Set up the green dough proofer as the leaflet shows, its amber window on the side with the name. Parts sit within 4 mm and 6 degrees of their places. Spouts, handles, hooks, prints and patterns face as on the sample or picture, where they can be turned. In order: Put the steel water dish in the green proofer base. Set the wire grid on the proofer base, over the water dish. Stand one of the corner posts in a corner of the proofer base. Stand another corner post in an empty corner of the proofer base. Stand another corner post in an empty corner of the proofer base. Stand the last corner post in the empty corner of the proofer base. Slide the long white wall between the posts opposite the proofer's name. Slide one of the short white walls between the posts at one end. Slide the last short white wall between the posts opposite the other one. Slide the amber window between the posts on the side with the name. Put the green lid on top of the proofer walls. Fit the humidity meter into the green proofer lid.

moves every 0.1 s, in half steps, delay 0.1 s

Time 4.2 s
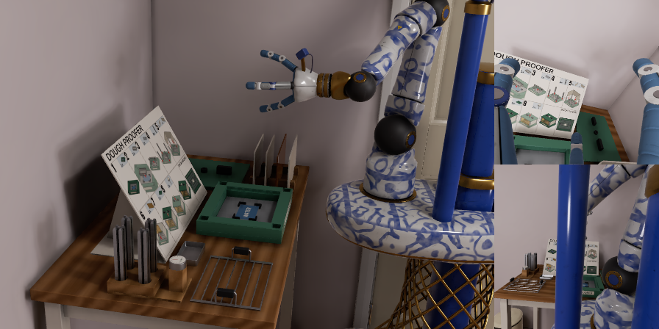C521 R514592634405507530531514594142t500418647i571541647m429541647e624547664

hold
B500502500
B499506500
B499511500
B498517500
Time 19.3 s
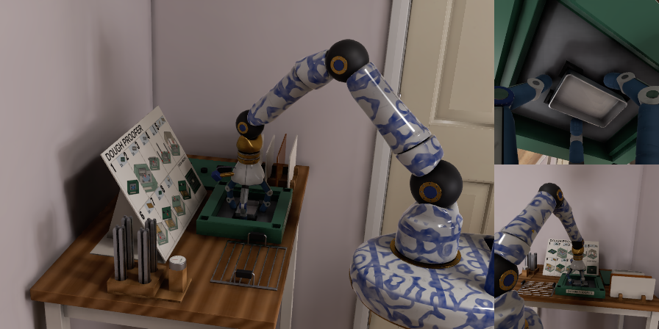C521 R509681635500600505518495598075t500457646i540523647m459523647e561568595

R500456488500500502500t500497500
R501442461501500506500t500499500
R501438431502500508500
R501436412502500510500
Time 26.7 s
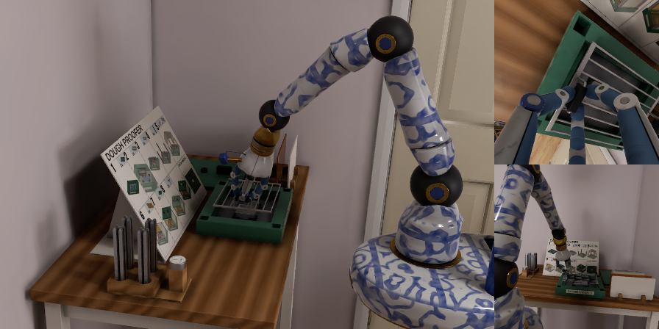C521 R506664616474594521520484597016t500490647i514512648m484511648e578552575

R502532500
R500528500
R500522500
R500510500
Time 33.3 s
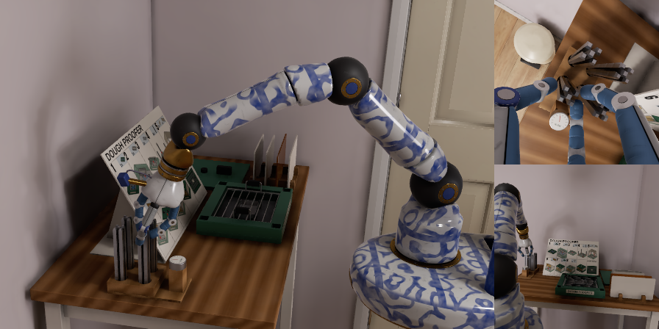C521 R453653546463593506518501598024t500465647i512507647m489506647e553569552

Rt500505500i496497500m504497500
Rt500505500i496497500m504497500
Rt500505500i496497500m505497500
Rt500506498i493496496m507496496
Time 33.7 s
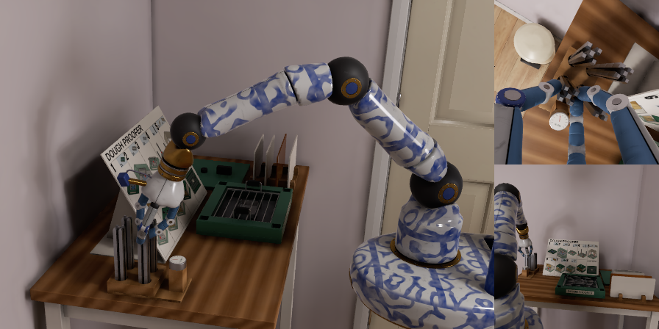C521 R453653546463593506518501598015t500471647i508504647m493504647e553569552

Rt500517493i479488484m521488484
Rt500528485i469482470m531481469
Rt500531483i466481466m534480465
Rt500531483i466481466
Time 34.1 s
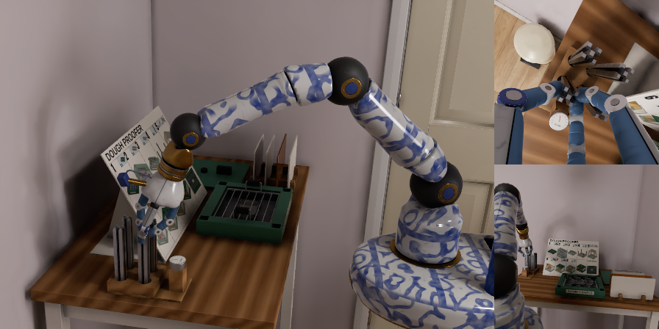C521 R453653546463593506518501598009t500473646i505503645m495503646e553569552

Rt500530484
hold
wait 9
R500478500
R500458500
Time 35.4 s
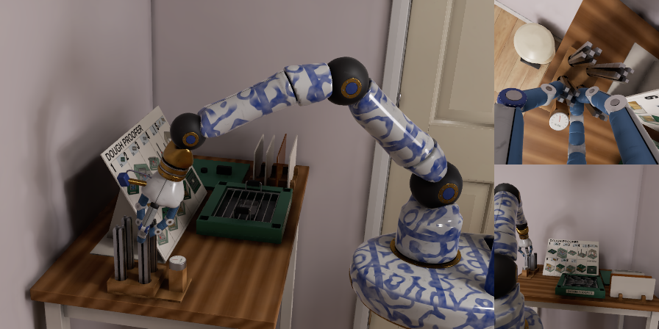C521 R453653546463593506518500598009t500474645i505503645m496503646e553569552

R506442501
R513434502
R529422504
R547414511
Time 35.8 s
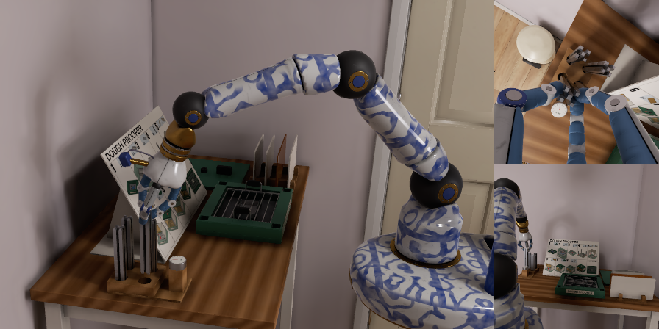C521 R455640547463593506518501598009t500474645i505503645m496503646e556566553

R563418528
R569428548
R568448568
R567466583
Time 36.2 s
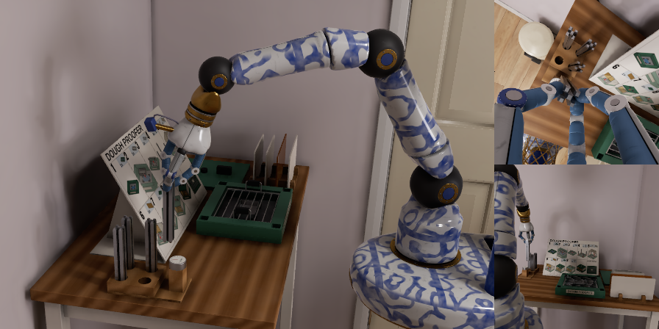C521 R468624554462592506518501598009t500474645i505503645m496503646e570556557

R565484591
R562496596
R560502598
R560504598
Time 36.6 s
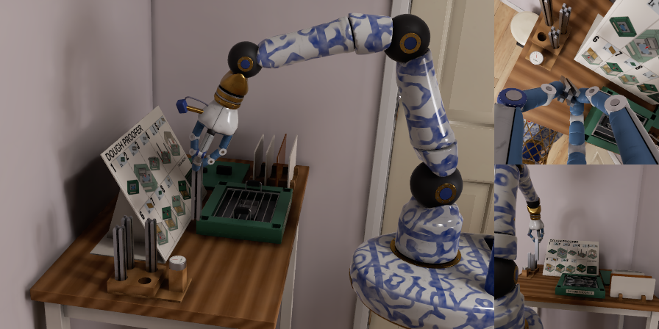C521 R482621573463593506518501598009t500474645i505503645m496503646e584549564

R560506598
R558510597
R558512597
R558514597
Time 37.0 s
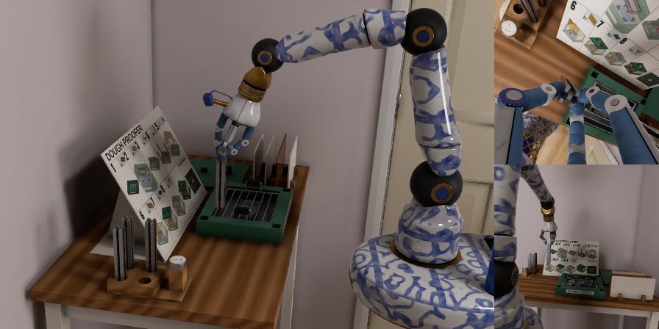C521 R494623594463593506518501598009t500474645i505503645m496503646e593546568

R560518596
R557520595
R557520595
R557520595
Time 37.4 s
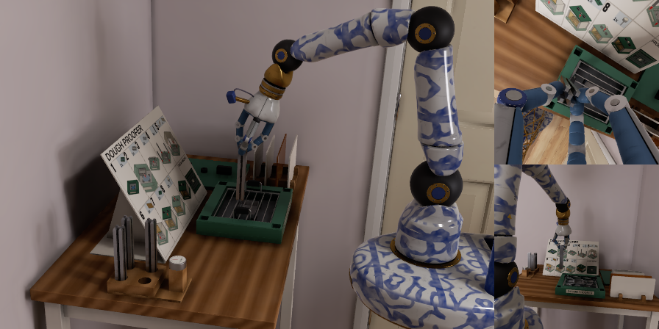C521 R507627614463593506518501598009t500474645i505503645m496503646e598546571

R558520597
R558520597
R557520595
R557520595
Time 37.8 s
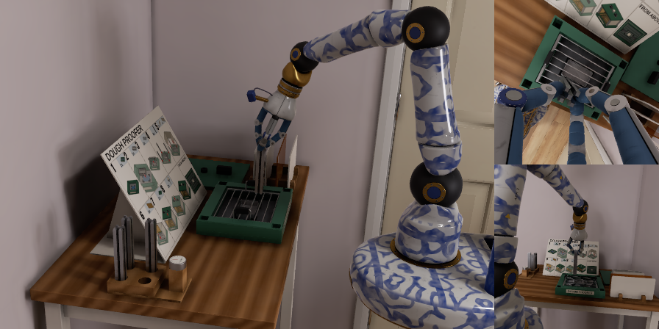C521 R519631634463593506518501598009t500474645i505503645m496503646e597546575

R558520597
R557520595
R555520591
R551518584
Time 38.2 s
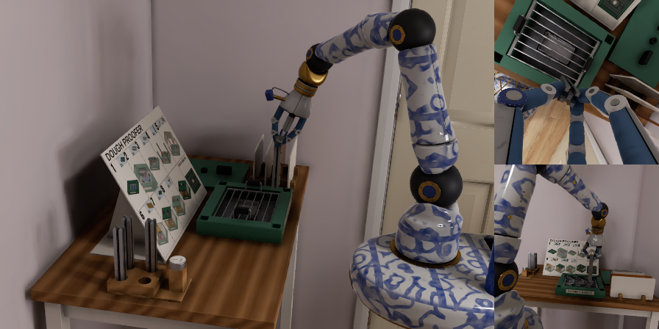C521 R532636654463593506518501598009t500474645i505503645m496503646e592548582

R539514566
R527510546
R515506524
hold
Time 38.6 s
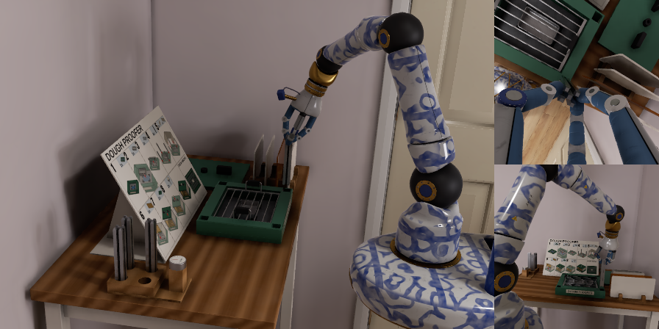C521 R539639667463593506518501598009t500474645i505503645m496503646e588552591

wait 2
R500498500
hold
R500498500
R500498500
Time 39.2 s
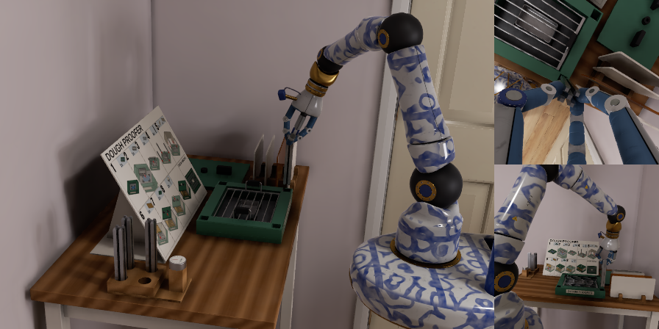C521 R540639667464593507519500598009t500474645i505503645m496503646e588552591

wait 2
R500516500
R500532498
R500534498
R500526500
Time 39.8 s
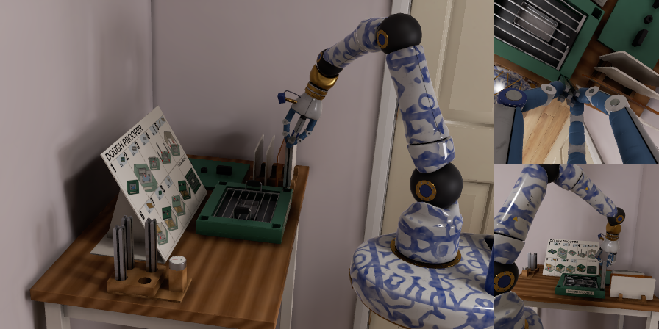C521 R540642667464593507518500598009t500474645i505503645m496503646e587552592

R500524500
R500526500
R500530498
R500532498
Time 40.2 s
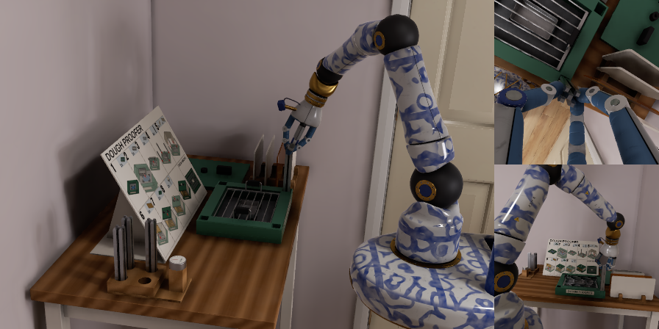C521 R540647667463593507519500598009t500474645i505503645m496503646e586553594

R500532500
R500532500
R498524500
hold
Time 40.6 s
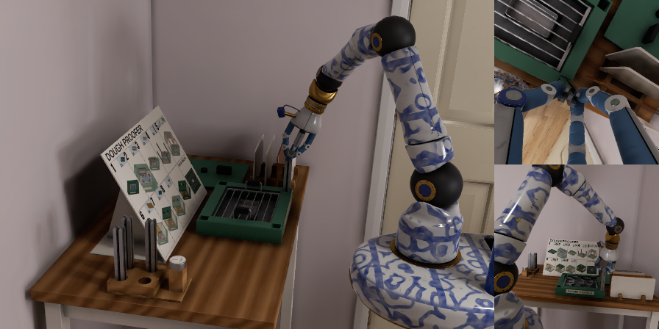C521 R540651667463593507519500598009t500474645i505503645m496503645e585554595

R498508500
R500500500500500498500
R500500500
R500500500
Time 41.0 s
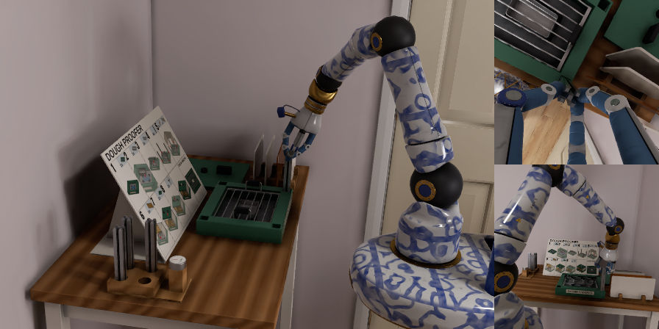C521 R540651667463593506519501598009t500474645i505503645m496503645e585554595

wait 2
Rt500492500i498499498m502498497
Rt500482499i506504501m492504501
Ri506504501m493504501
Rt500488499
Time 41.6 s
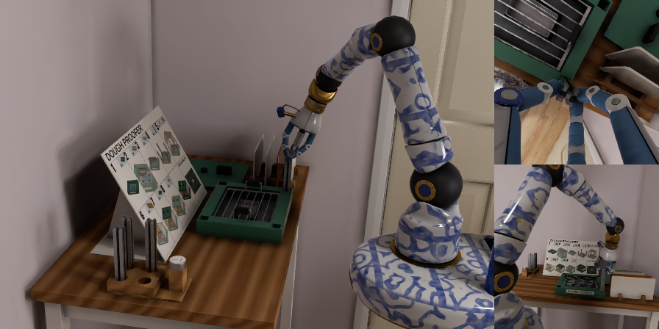C521 R540651667464593507519500598016t500467645i507503645m494503645e585554595

Rt500501501
Rt500507502
hold
hold
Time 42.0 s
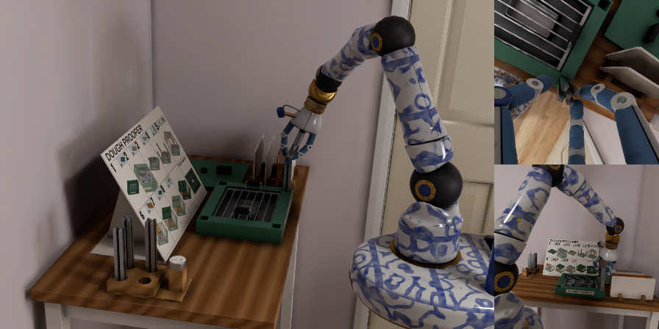C521 R540651667464593507519500598028t500460645i511507647m489507646e585554595

hold
hold
R500478502
R498458502
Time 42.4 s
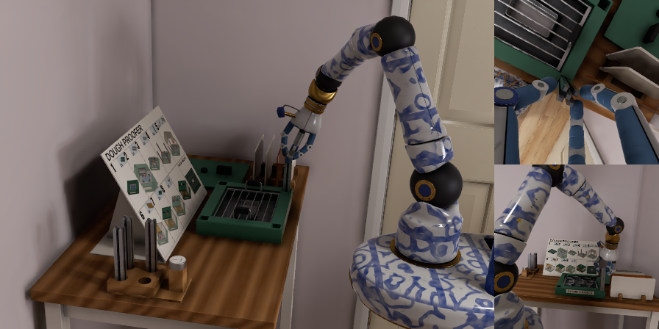C521 R540651667464593506519500598026t500464646i512507647m489507646e585554595

R487448484
R468450463
R451456438
R442460422
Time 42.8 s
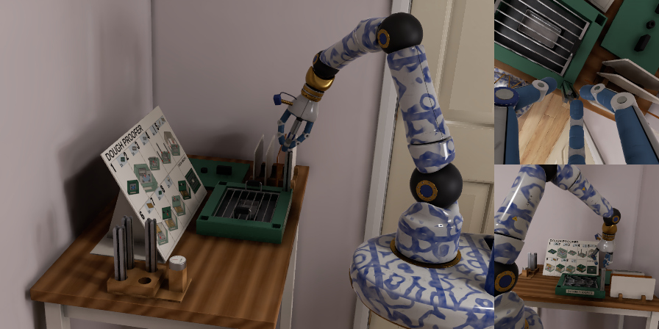C521 R535640662464593507519500598026t500464646i512507647m489507646e587552590

R436464415
R436466415
R434470415
R434474413
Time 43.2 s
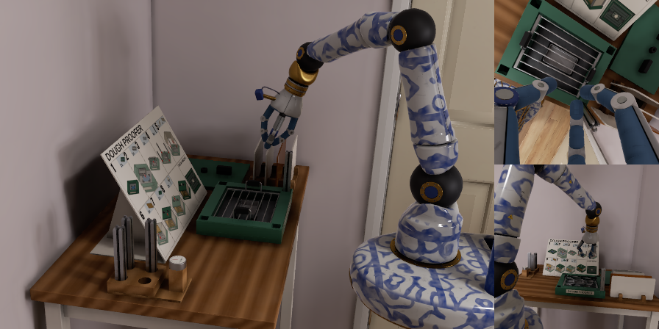C521 R522633645464593507519500598026t500464646i512507647m489507646e591548580

R434480413
R434484413
R434488411
R431492410
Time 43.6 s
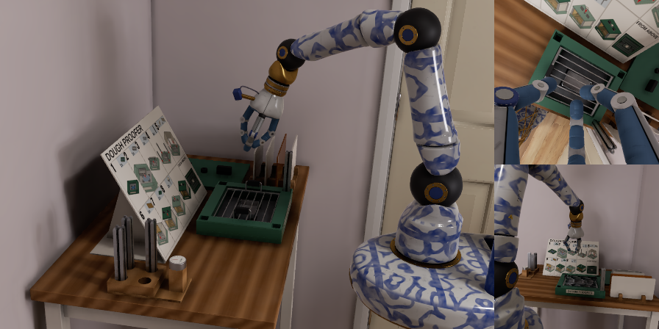C521 R508629626464593507519500598026t500464646i512507647m489507646e592547575

R431498410
R434500411
R434500411500500502500
R434500411
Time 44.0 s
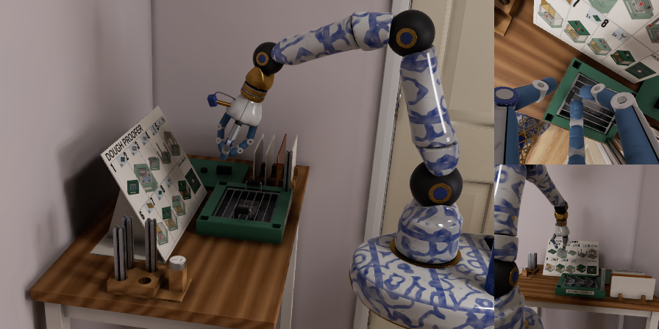C521 R493628607464593507519500598026t500464646i512507647m489507646e588548571

R432504412
R432506412
R434508411
R434512411
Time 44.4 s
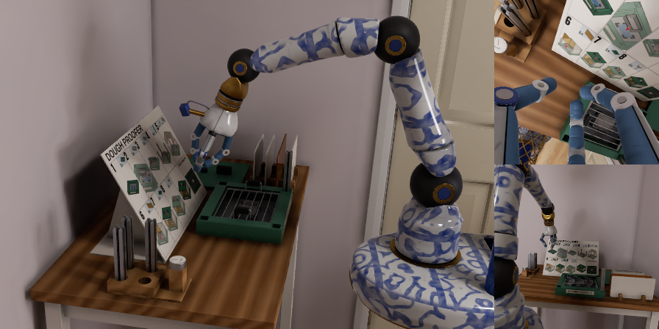C521 R479629588463593507519500598026t500464646i512507647m489507646e580551567

R434516413
R434518413
R437518417
R444518423
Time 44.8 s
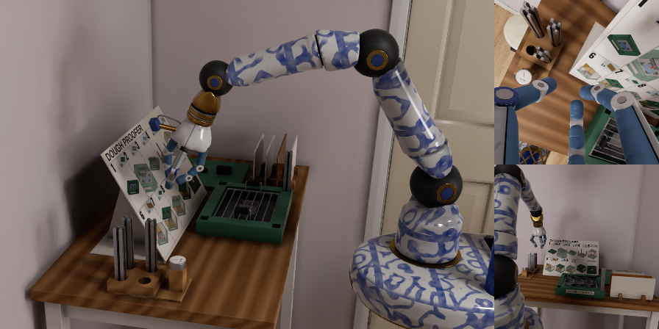C521 R464632570463593507519500598026t500464646i512507647m489507646e568556560

R456516441
R470512459
R484506479
hold
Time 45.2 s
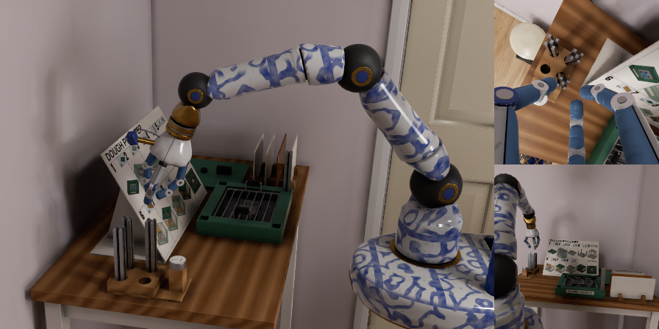C521 R456635559463593507519500598026t500464646i512507647m489507646e559563555

hold
hold
R501522504
R501546506
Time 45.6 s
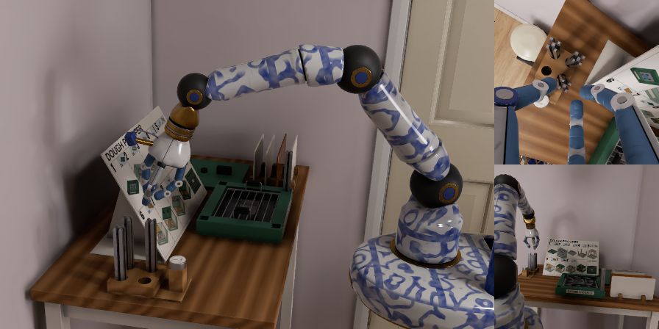C521 R455636558463593507519500598026t500464646i512507647m489507646e559564554

R501560504
R500562502
R502556500
R499544496
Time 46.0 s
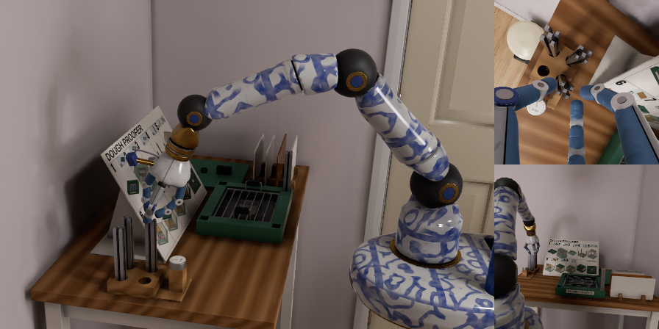C521 R456649559463593507519500598026t500464646i512507647m489507646e557566554

R499522496500498502500
R500508498
hold
hold
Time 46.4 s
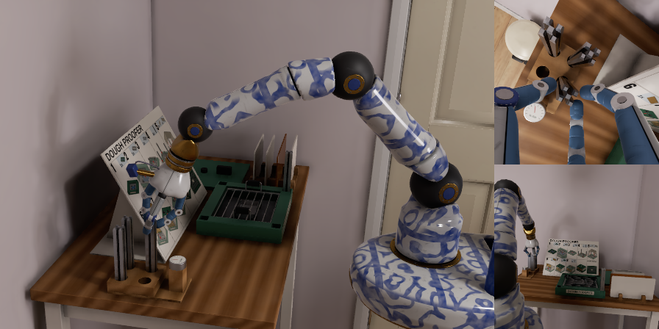C521 R455653558462592507518500598026t500464646i512507647m489507646e555567553

hold
Rt500502500i498499500m502499500
Rt500504500i496497500m504498500
Rt500504500
Rt500504500i495497500m504497500
Rt500504500i495498500m504497500
Rt500504500i496498500m504497500
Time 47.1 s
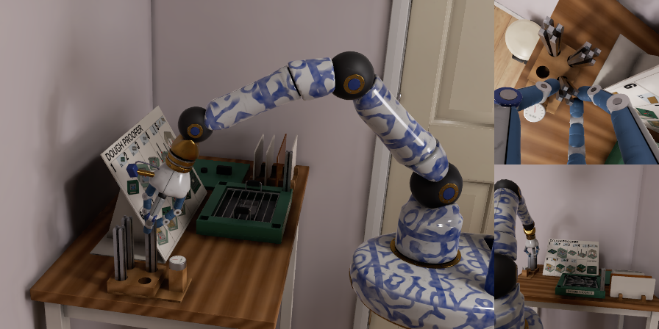C521 R455653558462592507518500598017t500468646i508504647m492505647e555567553

Rt500500501i498499499m502499499
Rt500511496i484491489m515492489
Rt500523490i472484476m528484476
Rt500531483i464480463m535481464
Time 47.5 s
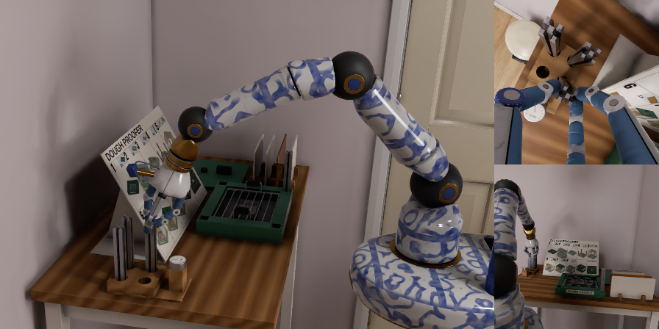C521 R455653558462592507518500598013t500470647i506503647m494503647e555567553

Rt500530485i465481465m534482466
Rt500530485i465481465m534482466
Rt500529485
hold
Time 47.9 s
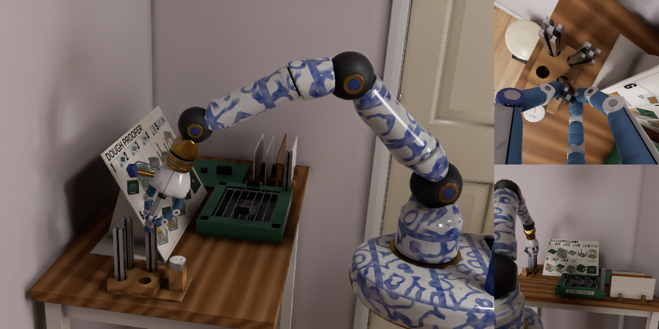C521 R455653558462592507518500598009t500473645i505502646m495502645e555567553

hold
R502478500
R502458502
R510448508
R522448520
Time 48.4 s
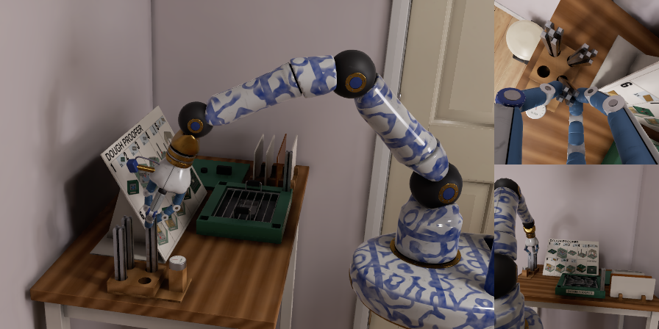C521 R456649558462592507518500598009t500473645i505502646m495502645e557566554

R547456542
R565462563
R569470580
R562474590
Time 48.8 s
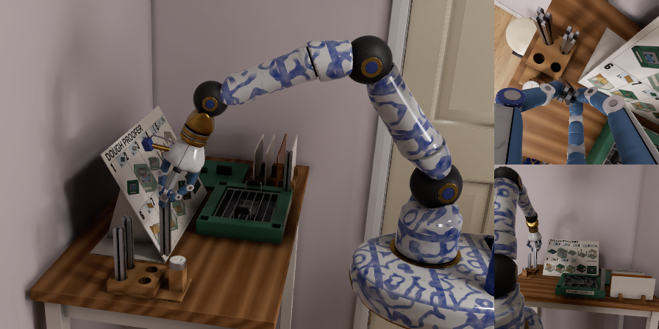C521 R464640566462592507518500598009t500473645i505502646m495502645e566558558

R552480600502500500500
R541484606
R526490611
R516496613500498498500
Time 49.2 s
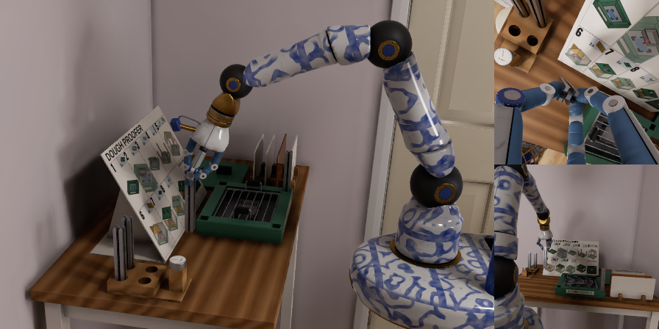C521 R476635587461592507518500598009t500473645i505502646m495502645e576552565

R512500614
R510500614
R510498614
R508500615502500502500
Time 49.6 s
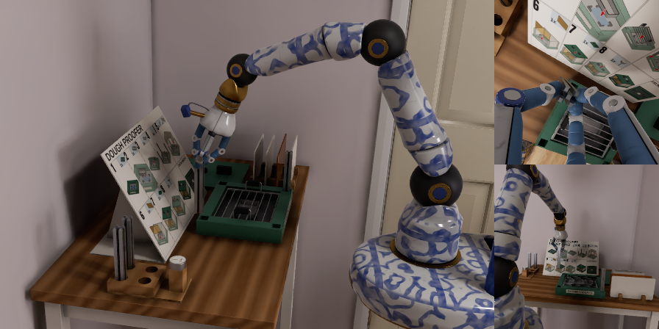C521 R479635611462592506517500599009t500473645i505502646m495502645e574554574

R512502614
R516502613
R520502612
R522506612
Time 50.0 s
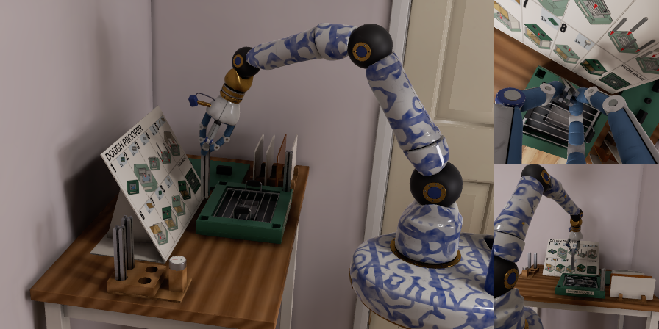C521 R482635635462592507517499599009t500473645i505502646m495502645e570558584

R526508611500500502500
R528508609500498502500
R529508604
R529510596
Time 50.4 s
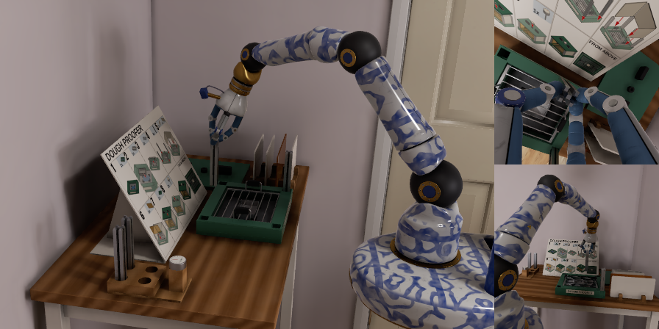C521 R487636659461592507516500599009t500473645i505502646m495502645e567564597

R525508575
R516504552
R507502527
hold
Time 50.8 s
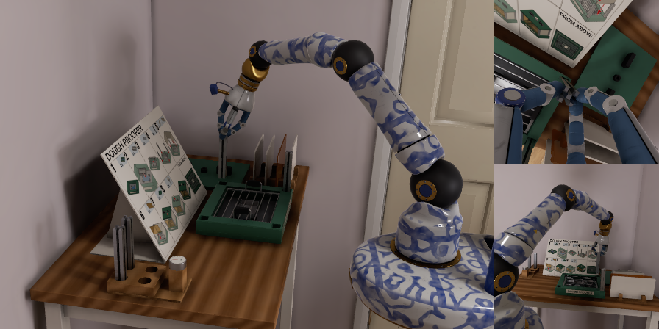C521 R492638675461592507515499599009t500473645i505502646m495502645e566571607

hold
hold
hold
R500514498
